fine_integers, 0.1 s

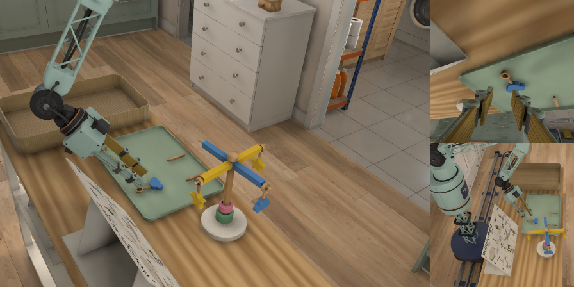R 649 -109 77, 58 -40 -71, 56 83 0, 42. Camera 195 -1042 946, 51 64 -58, 82 -57 9
64911,-10901,7689,6955,22745,-2898,4222

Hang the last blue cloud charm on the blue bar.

64890,-10881,7377,6955,22779,-2853,4222
